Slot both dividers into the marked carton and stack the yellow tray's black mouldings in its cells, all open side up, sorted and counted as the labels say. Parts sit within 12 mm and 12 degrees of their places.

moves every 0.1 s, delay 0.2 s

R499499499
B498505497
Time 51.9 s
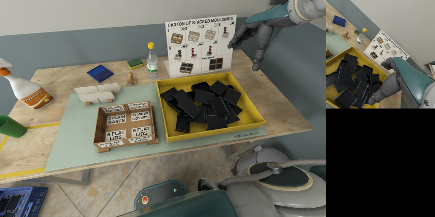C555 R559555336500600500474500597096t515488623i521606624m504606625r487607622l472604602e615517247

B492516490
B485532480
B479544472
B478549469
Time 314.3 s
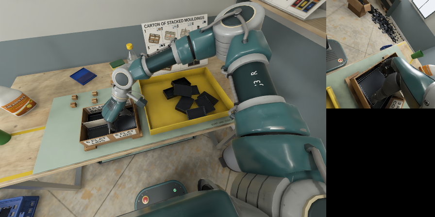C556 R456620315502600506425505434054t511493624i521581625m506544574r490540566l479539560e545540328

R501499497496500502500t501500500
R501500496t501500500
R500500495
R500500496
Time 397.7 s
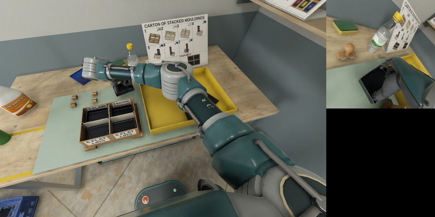C556 R448624372500600500547500588055t514496625i520590626m506543574r490540566l478539560e515567325

R499475499499464500500
R500476499499464500500
R500478496500463500500e535488505
R500482493500463500500e534490503
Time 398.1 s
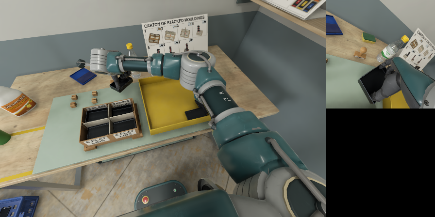C556 R448613372501600500492500600055t515496625i522590627m506543574r490540566l478539560e529562328

R501487488499464500500e530493502
R501492484499464500500e529498500
R501496480500463500500
R502498477500463500500
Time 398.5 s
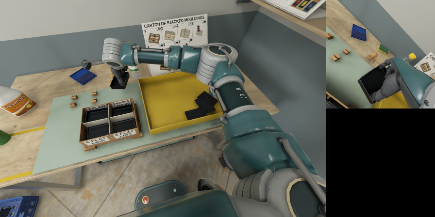C556 R448608367501600500444500583055t515496625i522590627m506543574r490540566l478539560e541559329

R502500475499464500500
R502500475499464500500
R502501474499463500500
R502501474499463500500
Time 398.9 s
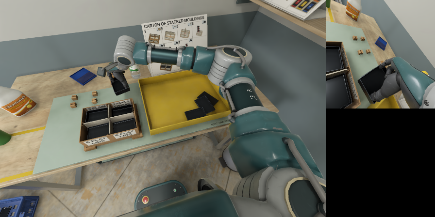C556 R449608359500600500414500551056t515496625i522590627m506543574r490540566l478539560e550561328

R502500475499464499500
R501501475499464499500
R501500474499463500500
R502501474499463500500e491508500
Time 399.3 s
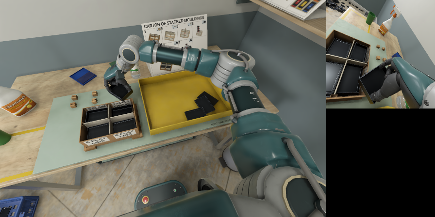C556 R450608349500600500400500502056t515496625i522590627m506543574r490540566l478539560e551564328

R502500475500463500500
R502502476500463499500
R501507478500463499500
R501512481499465499500
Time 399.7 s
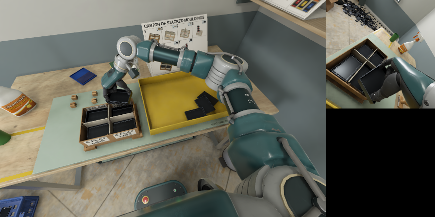C556 R451608339500600500412500453056t515496625i522590627m506543574r490540566l478539560e546567328

R500510489499477500500
hold
hold
hold
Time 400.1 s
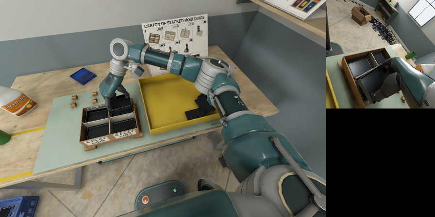C556 R451612335500600500432499427056t515496625i522590627m506543574r490540566l478539560e540570328

hold
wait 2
R498500499
hold
hold
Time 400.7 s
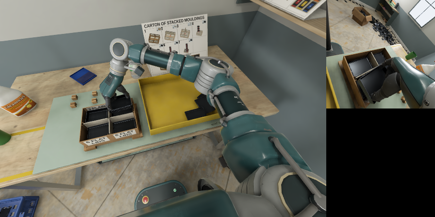C556 R451611335500600500432499427056t515496625i522590627m506543574r490540566l478539560e540570328

hold
R497508498498504499500
R494514497496507498500
R495512497496506499500
R497504498e499500500
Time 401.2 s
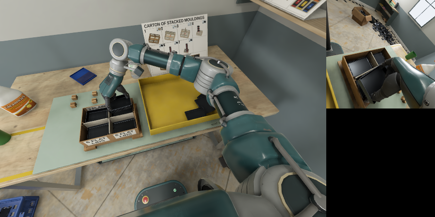C556 R450614335501600497428498430056t515496625i522590627m506543574r490540566l478539560e539572327

hold
hold
hold
R499505499
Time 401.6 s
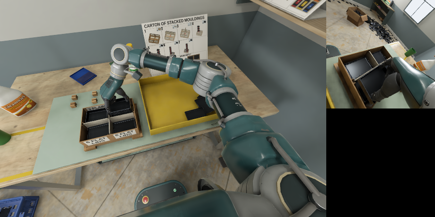C556 R449616334501600495427497432056t515496625i522590627m506543574r490540566l478539560e539572327

R500511499
R500517499
R500519499
R499516499
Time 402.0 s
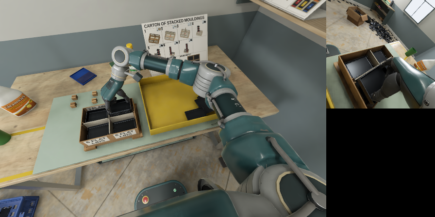C556 R450620334501600495427497432056t515496625i522590627m506543574r490540566l478539560e539574327

R499511498
hold
R500501499
hold
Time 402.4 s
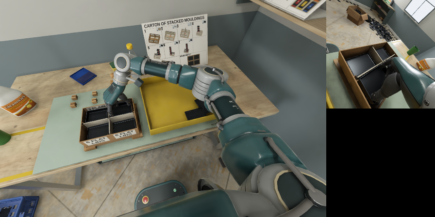C556 R449624334501600495427497432056t515496625i522590627m506543574r490540566l478539560e539576326

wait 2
Rt500504500i493498499
R500500499t500510500i493493499
R499499499t500511500
R499496499t500510500i498497500
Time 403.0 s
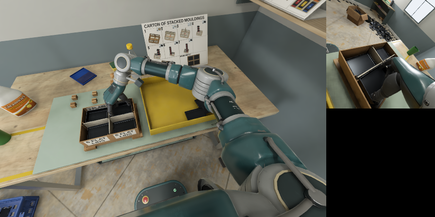C556 R450624335501600495427497432052t515499625i516588626m506543574r490540566l478539560e539576326

R499491498t500504500i500495500
R500483499t501518499i502479497m500500498r500500498l501501498
R502471499501501499500t500499500i500500499m500500501r500500501l501500500
R507463499t500499500i500506500m500500501r500500501e507480505
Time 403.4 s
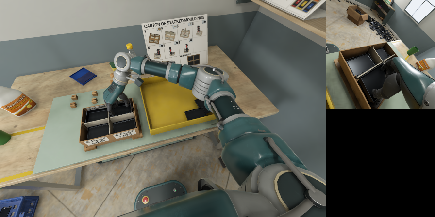C556 R450622334501600495427497432040t515508625i515582626m506543574r490540566l478539560e539575327

R524471499t500494500i499512501m500500501r500500501e523483503
R543486499500501498500
R555496500501501498500
R556499499501501498500
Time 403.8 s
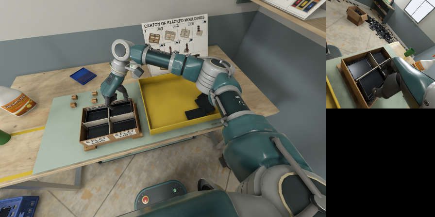C556 R456611335502600496426499432038t515510625i515583625m506543574r490540566l479539560e548569328

R555500499501501497500
R555500499e545495487
R555499500500500497500e546493484
R556499500500501498500e545494481
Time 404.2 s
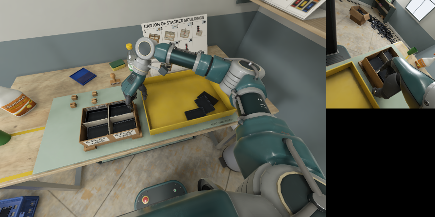C556 R479610334505600498425502434038t515511625i515583625m506543574r490540566l479539560e568568323

R555499500501501498500e542495479
R556500499501501497500
R555500499501501497500
R555500499501501497500
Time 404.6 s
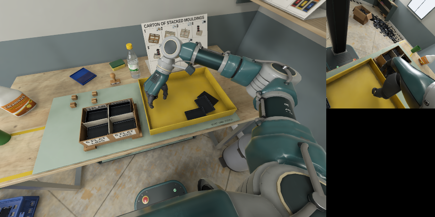C556 R501610335507600499424505435038t515511625i515583625m506543574r490540566l479539560e585566314

R555499499
R555500499501500497500
R551506499501501497500
R544514499e521494477
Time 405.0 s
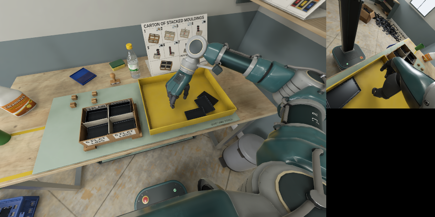C556 R524610334510600500424508436038t515511625i515583625m506543574r490540566l479539560e599564303

R529525499500501498500
R513532499
R502524499
R499509499
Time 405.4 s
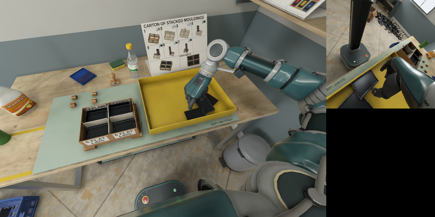C555 R539617335512599501423510437038t515511625i515583625m506543574r490540566l479539560e605563296

hold
hold
hold
hold
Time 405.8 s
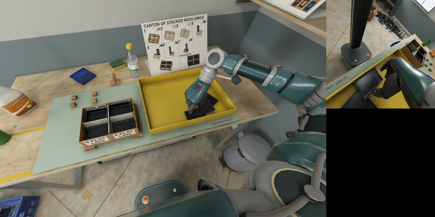C556 R539621334513599501423510437038t515511625i515583625m506543574r490540566l479539560e605564296

R499499500
hold
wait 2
R502511497503498502500
R503523496504497504500
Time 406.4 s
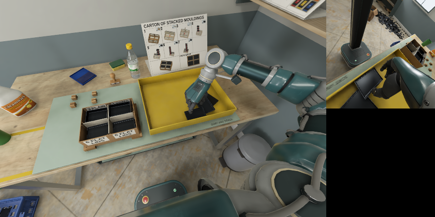C556 R539621335513599501423510437038t515511625i515583625m506543574r490540566l479539560e605564296

R504530496504497504500
R502528498502498503500
R501521499
R500513499
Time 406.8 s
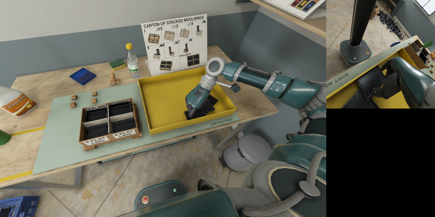C556 R541631334508600506425510435038t515511625i515583625m506543574r490540566l479539560e606566294

R500505499501500500500
hold
R500501499
R500501499500500500500
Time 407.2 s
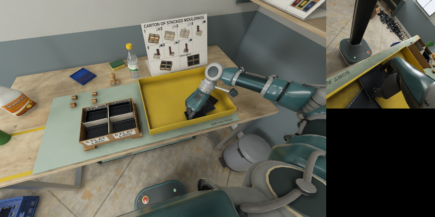C555 R541635334507600506425510434038t515511625i515583625m506543574r490540566l479539560e606567294

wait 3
R499500499
Ri501501500
hold
hold
Rt498491500i499505500
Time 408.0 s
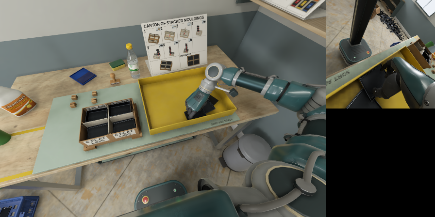C556 R541635334507600506425509434038t515510625i515583625m506543574r490540566l479539560e606567294

Ri498508499
Rt498491500
Rt499492500i498508499
Rt499493499i499506499
Rt499493499i500505500
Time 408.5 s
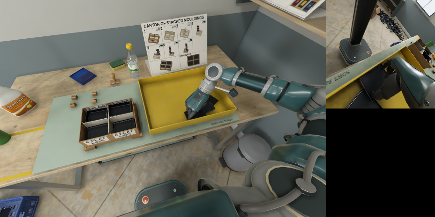C556 R541635334507600506425509434052t513501625i513591624m506543574r490540566l479539560e606567294

Rt498489498
Rt497488498i502505500
Rt497485496i502507499
Rt498486496
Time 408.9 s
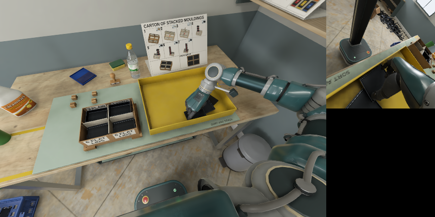C556 R541635334507600506425509434053t511498625i514589625m506543574r490540566l479539560e606567294

Rt500495498
hold
hold
Rt501499499i497504499
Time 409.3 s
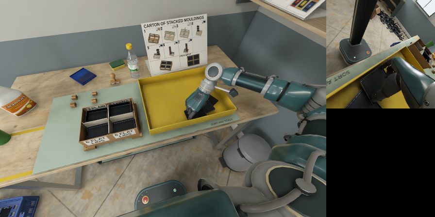C556 R541635334507600506425509434055t510497624i515590625m506543574r490540566l479539560e606567294

R499499499t501497499i496503499
Rt501496500
Rt501495500i498501500
Rt502497500i500500501
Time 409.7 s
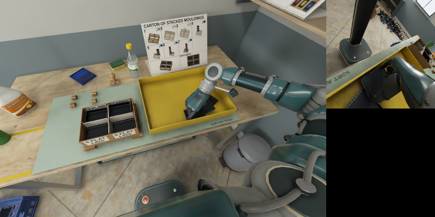C556 R541635334507600506425509434057t511496624i512592624m506543574r490540566l479539560e606567294

Rt502496499i502500501
hold
Rt500500499i499501500
Ri498508499
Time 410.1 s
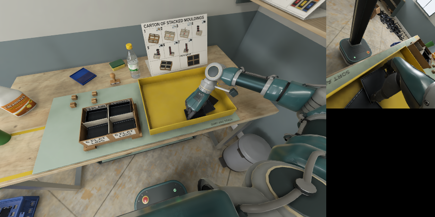C556 R541634334507600506425509434057t513495624i513590625m506543574r490540566l479539560e606567294

Rt500501500
Ri499508498
Rt501498501i499508498
Rt501498501i499508498
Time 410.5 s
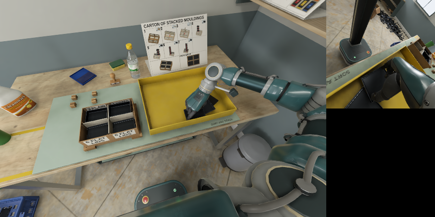C556 R541635334507600506425509434055t513499624i511595625m506543574r490540566l479539560e606567294

Rt501497500i499508498
hold
hold
hold
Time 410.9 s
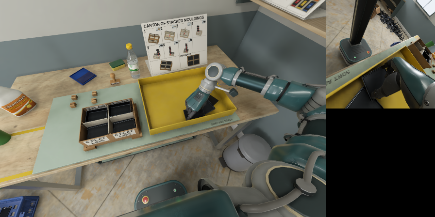C556 R541634334507600506425510434054t513502626i511597624m506543574r490540566l479539560e606567294

hold
R498498499
R497496500
R497491500
R498488500
R498486499
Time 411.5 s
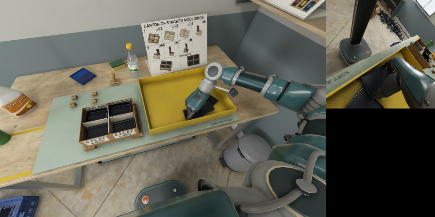C556 R540634335507600506425510434054t513502626i511598624m506543574r490540566l479539560e606567294

R498486498
R499490498
hold
hold
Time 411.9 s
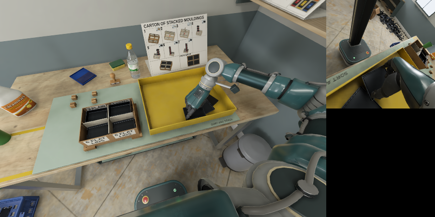C556 R540628335507600506425510434054t513502626i511598624m506543574r490540566l479539560e606566294

hold
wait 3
R499476499500499500500
R496455499499499501500e501487501
R483449497499499501500e497486507
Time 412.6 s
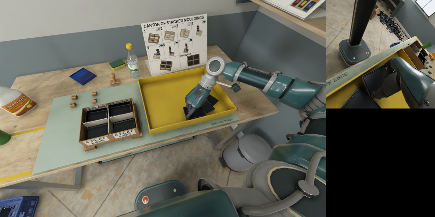C556 R540626334507600506426509434054t513502626i511598624m506543574r490540566l479539560e606565294

R467462493499498501500
R452478490499498501500
R445491489499498501500
R442499488499499501500
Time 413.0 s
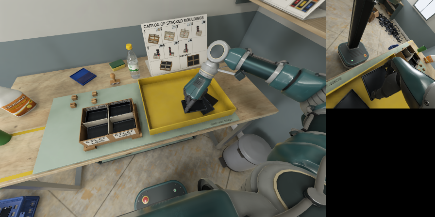C556 R531611333506600505427508432054t513502626i511598624m506543574r490540566l479539560e602562300

R442500487499499501500
R442500487499499502500e466507527
R442499487499498502500e463504527
R442499488
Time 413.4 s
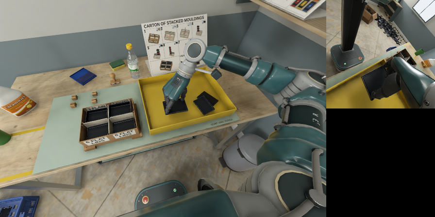C556 R506610328504600503428505431054t513502626i511598624m506543574r490540566l479539560e590566311

R442500488500499502500
R442500487500499502500
R442500487499498502500
R442499487e451501517
